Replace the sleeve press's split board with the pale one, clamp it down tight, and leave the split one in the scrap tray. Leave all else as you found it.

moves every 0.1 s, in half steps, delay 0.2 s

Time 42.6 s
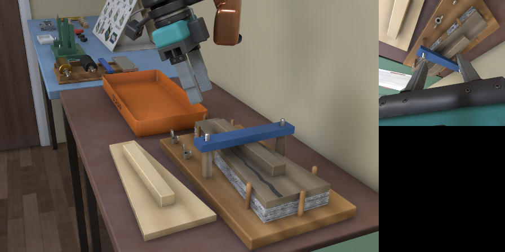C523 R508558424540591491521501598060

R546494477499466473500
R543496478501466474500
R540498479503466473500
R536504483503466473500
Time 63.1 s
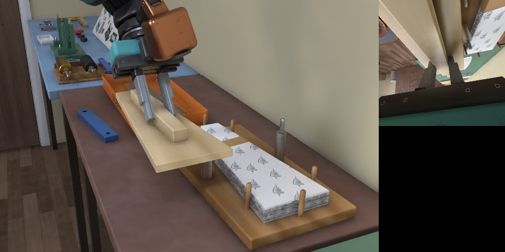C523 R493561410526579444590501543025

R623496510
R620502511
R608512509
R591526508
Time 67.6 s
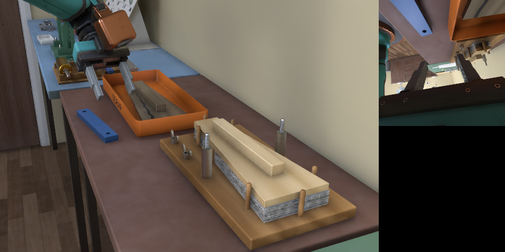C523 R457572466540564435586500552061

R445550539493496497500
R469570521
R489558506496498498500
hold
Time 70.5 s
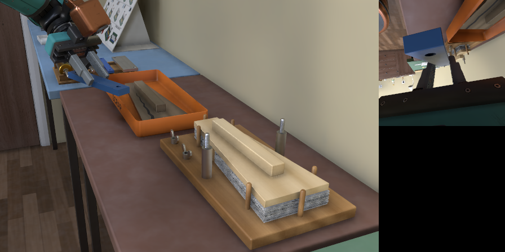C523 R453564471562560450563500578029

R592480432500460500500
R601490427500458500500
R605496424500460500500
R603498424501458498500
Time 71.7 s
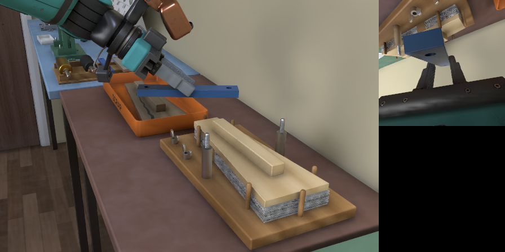C523 R506560435580560505493500600029

R584504435500460500500
R575522442502460501500
R563538449502462501500
R542534466503474499500
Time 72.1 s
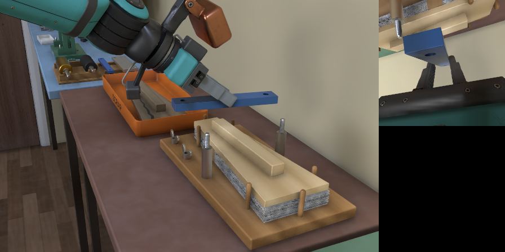C523 R521561424576560524469500595029

R521516483501486498500
hold
hold
hold
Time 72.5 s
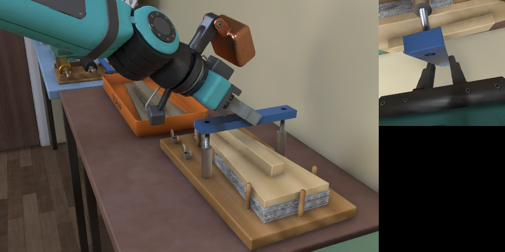C523 R526566420573560534458500591029

R498502499
R498508499501502498500
R496512498
R496512498
R498508499
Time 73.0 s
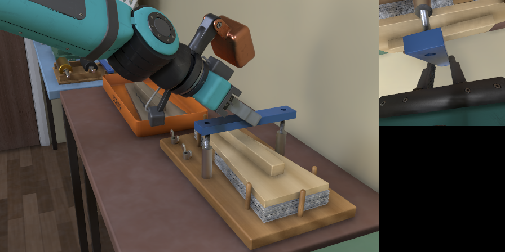C523 R526567420573560534458500591029

hold
hold
hold
R497506497
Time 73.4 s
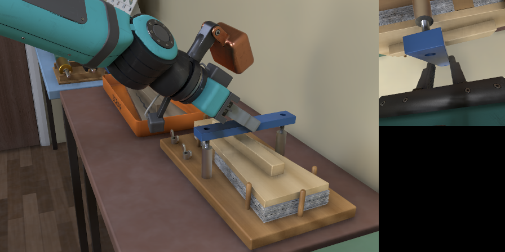C523 R526569420573559533458500591029

R497516497
R498526499
R498528499
hold
R498508499
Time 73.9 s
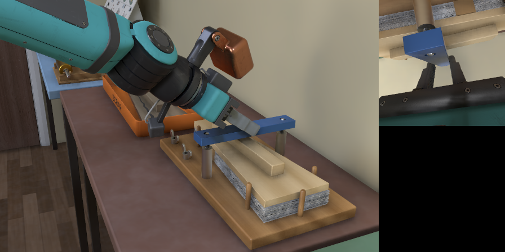C523 R526572420573559533458500591029

R498500499
hold
hold
R498500499500500500531
hold
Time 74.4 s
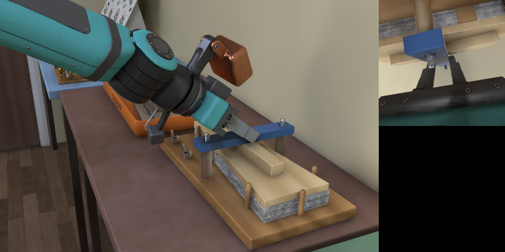C523 R526574420573559533458500591029

hold
hold
R499482497499502502500
R500456496498506504500
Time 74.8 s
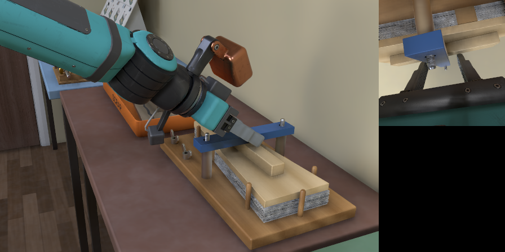C523 R526574420573559533458500591060

R497438497498514510500
R490442498494522517500
R479460503492528523476
R465478508493532525500
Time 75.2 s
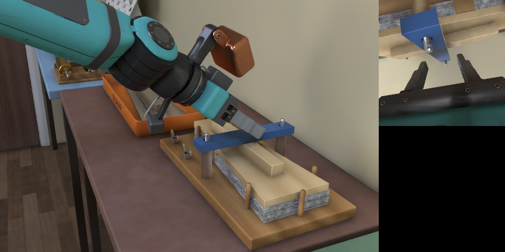C523 R526567419573562529463500593060

R457490511493534525500
R458496510495534526500
R460498510497534527500
R462500511498534528500
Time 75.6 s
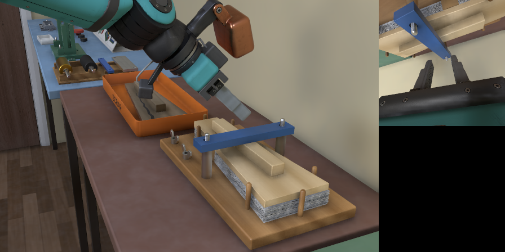C523 R520564421566574513482500598036

R458500510498534528500
R457502513498532528500
R457504513501532527500
R457508513503532528500
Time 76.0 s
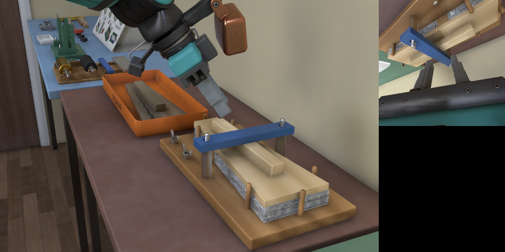C523 R514564423554584499502500600036

R459510512505534527500
R462514511505534527500
R467516509507534527500
R472520509508534526500
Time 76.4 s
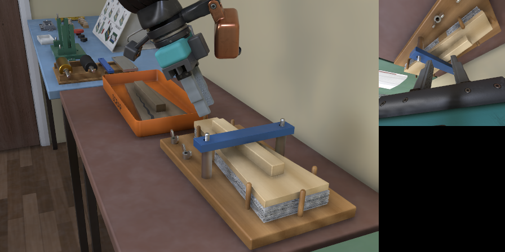C523 R506566426539592491522500598036

R478524505510534526500
R480528504511532525500
R486532502513532525500
R488536501513532524500
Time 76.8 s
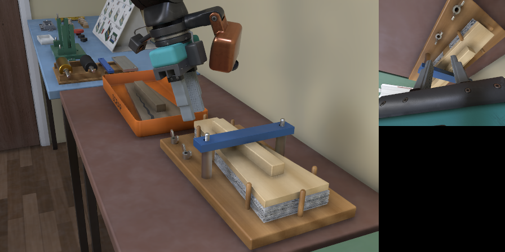C523 R502570427522597490542500591036

R493538501514534522500
R493536501517534521500
R493528501514528517500
R496516498
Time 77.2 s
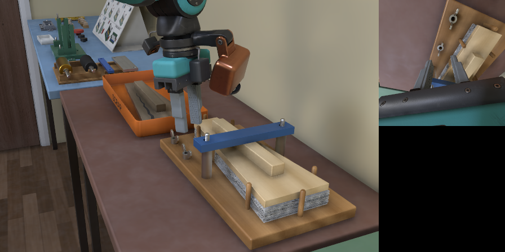C523 R500577428507600495559500581036

hold
hold
hold
R497520501
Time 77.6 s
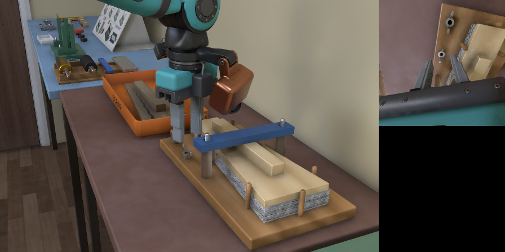C523 R499580428500600500567500575036

R496540500
R496554500502500501500
R496548498
R496530498
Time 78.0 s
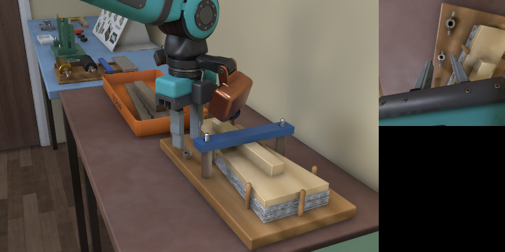C523 R499586429500600500566500575036

hold
hold
hold
R498500499500500500464
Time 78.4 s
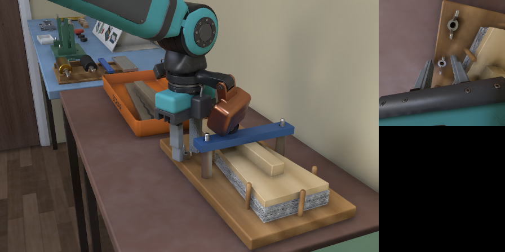C523 R499590428500600500566500575036

hold
hold
hold
R498482499502486501500
R498450499502460501500
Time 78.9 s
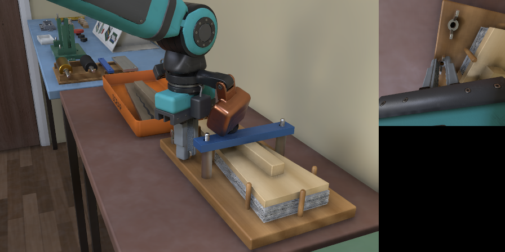C523 R499590428500600500566500575014

R499420497502426501500
R499406497500396500500
R501410498500378500500
R505418498500372500500
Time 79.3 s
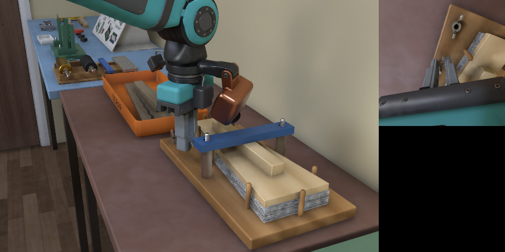C523 R499581429500600500543500590014

R514426498500370500500
R524434496500370500500
R535448496500370500500
R546460497499372502500
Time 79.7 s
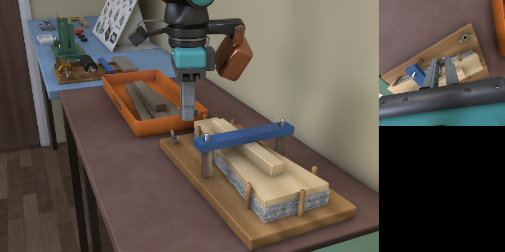C523 R500567429500600500468500595014

R553470495499374502500
R559478496500374500500
R566482495500374500500
R573488494502374501500
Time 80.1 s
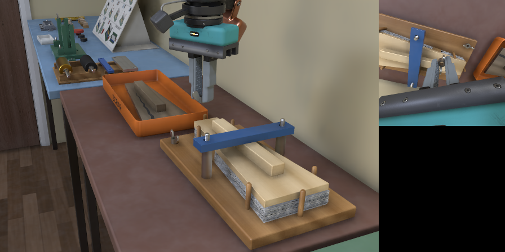C523 R508561428500600499411500545014

R575494495500374500500
R571498493500376500500
R566498495500376500500
R564500494500376500500
